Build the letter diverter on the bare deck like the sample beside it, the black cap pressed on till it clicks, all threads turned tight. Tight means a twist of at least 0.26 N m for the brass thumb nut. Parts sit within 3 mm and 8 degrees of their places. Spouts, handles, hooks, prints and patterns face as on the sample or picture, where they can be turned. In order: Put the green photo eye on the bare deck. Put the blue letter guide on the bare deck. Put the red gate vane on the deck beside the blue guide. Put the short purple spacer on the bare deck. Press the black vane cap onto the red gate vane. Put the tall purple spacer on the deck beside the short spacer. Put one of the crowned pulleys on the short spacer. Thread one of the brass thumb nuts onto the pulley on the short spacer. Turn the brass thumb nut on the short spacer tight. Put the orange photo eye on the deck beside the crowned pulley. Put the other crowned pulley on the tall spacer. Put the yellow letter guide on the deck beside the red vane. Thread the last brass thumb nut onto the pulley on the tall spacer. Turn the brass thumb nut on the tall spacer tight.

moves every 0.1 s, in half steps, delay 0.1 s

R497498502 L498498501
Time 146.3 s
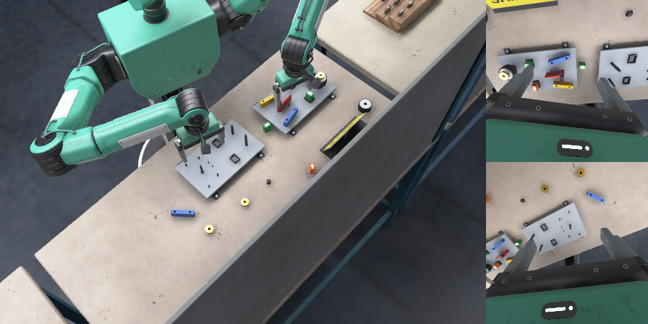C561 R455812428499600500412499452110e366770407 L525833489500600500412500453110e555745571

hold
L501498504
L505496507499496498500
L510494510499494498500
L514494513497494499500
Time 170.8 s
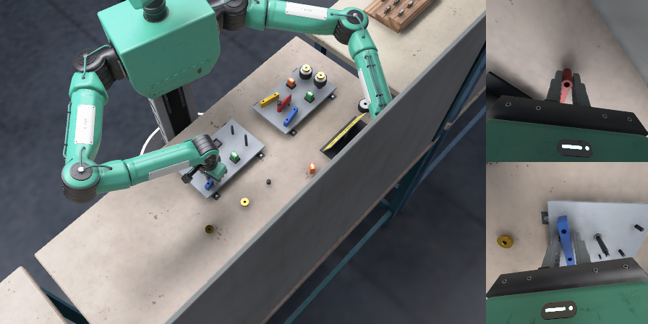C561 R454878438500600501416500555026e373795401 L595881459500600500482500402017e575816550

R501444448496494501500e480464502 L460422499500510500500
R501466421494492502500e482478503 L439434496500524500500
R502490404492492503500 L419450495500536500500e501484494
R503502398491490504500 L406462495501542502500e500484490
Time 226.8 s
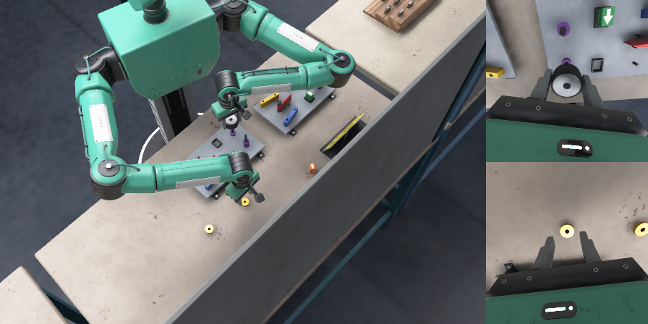C561 R481879420500600500433500426043e392800404 L472866486498600501413499451049e560824510

L497506502
L497508502
L497508502
L498508501
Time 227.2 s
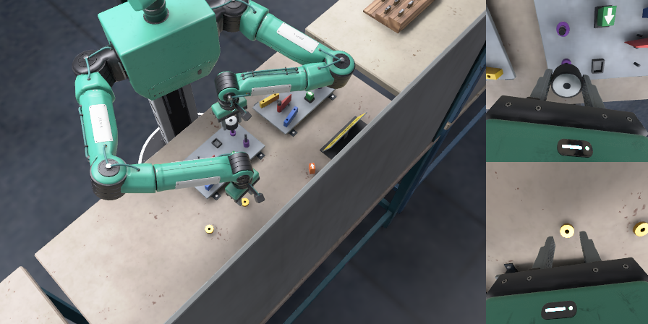C561 R481879420500600500433500426043e392800404 L471868486498600501413499451049e560826510

L498508501
L498508501
L498508501
L498508501
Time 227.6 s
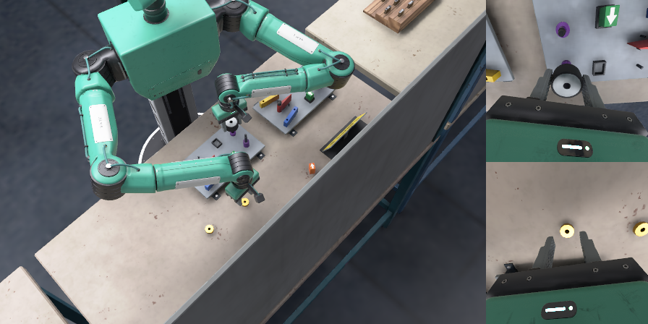C561 R481879420500600500433500426043e392800404 L471870486498600501413499451049e560827511

L498508501
L498508501
L497506502
L497508502
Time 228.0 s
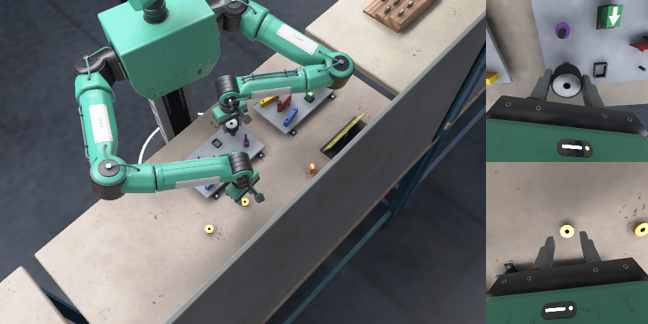C561 R481879420500600500433500426043e392800404 L471873486499600501413499451049e560829511

L498508501
L498510501
L498508501
L498508501
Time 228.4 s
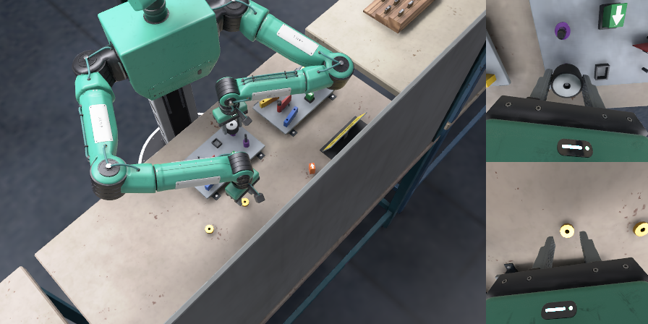C561 R481879420500600500433500426043e392800404 L471875486498600501413499451049e560830512

L498506501
L498508501
L498508501
L497508502
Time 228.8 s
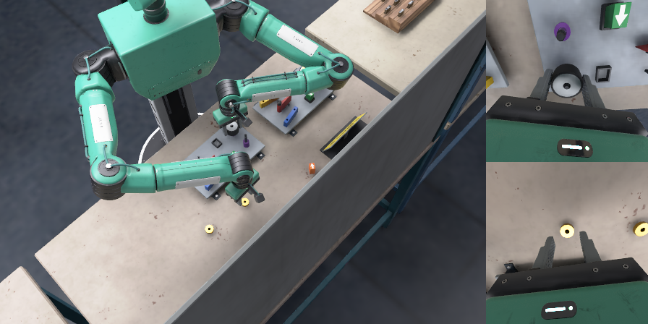C561 R481879420500600500433500426043e392800404 L472877486498600501413499451049e560831512

L496508501
L497508499
L497506499
L497504499
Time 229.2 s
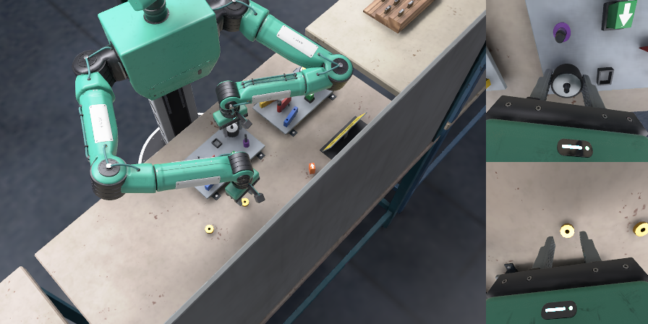C561 R481879420500600500433500426043e392800404 L472880486499600501413499451049e560833513

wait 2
L497496502500500500500
hold
R497500502 L497498499500500500510
R497514502500502500500
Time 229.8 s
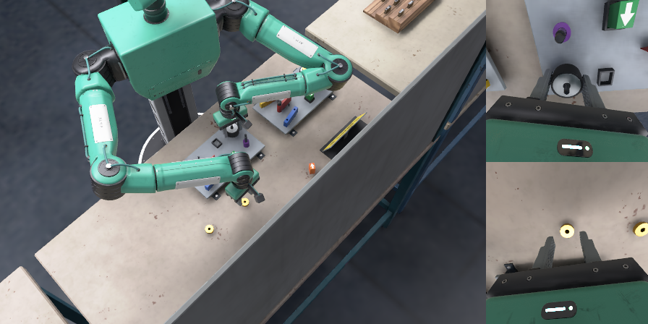C561 R481879420500600500433500426043e392800404 L471880486499600501413499451053e560833513

R495530503
R495538503499502503500e511518502
R497540502498504501500e512514504
R497536502500502500500e506520501
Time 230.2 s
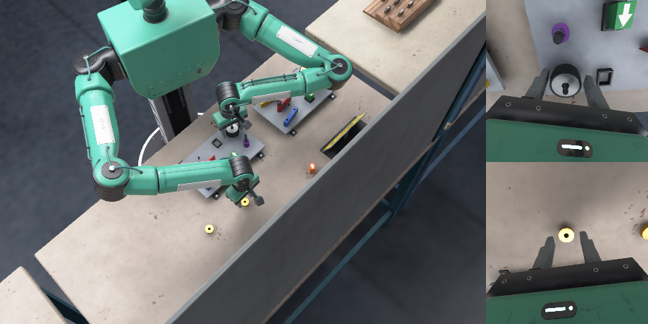C561 R481889421499600499431499428043e394803404 L471880486499600501413499451059e560833513

R497526502
R497510499 L498496501
hold
R498498501
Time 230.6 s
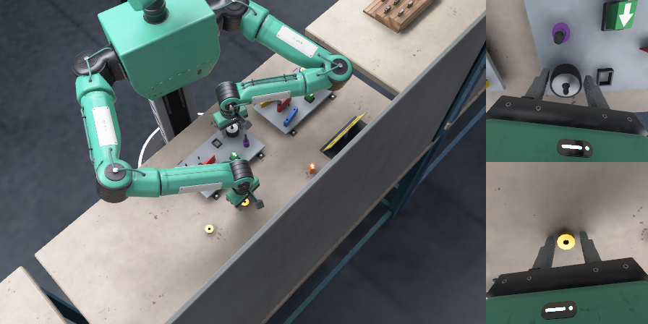C561 R481891421499600500431499428043e394806404 L471880486499600501413499451059e560833513

R498498501500500500481
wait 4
R498498501500500500496
hold
hold
hold
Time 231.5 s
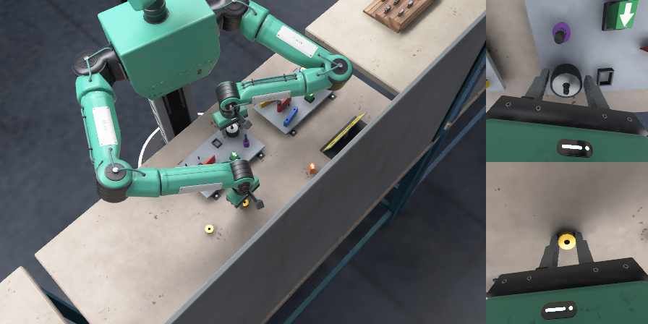C561 R481891420499600500431499428028e394806404 L471880486499600501413499451059e560833513

hold
hold
hold
L498500501
L499500503
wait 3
L498474501
L500446500
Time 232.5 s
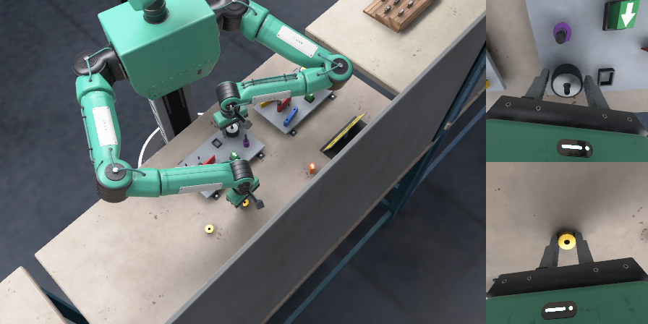C561 R481891421499600500431499428028e394806404 L472879486499600501413499451059e560832513

L510426493
L525422487500494500479
L546434478500478500500
R499498503 L562454467502462499500
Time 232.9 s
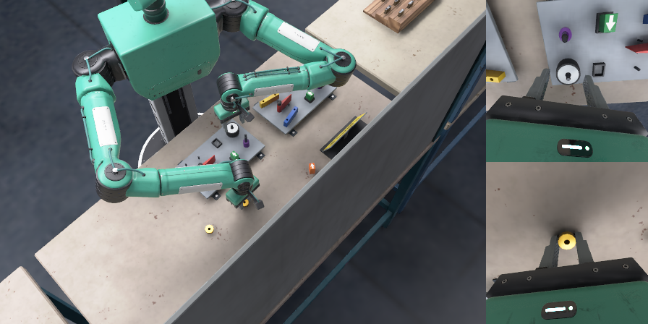C561 R480891420499600500431499428028e394806404 L476864484498600501415499447038e563822515

L578472458502454499500e534470559
L587482454499454498500
L592488451499452498500
L591494449499454498500
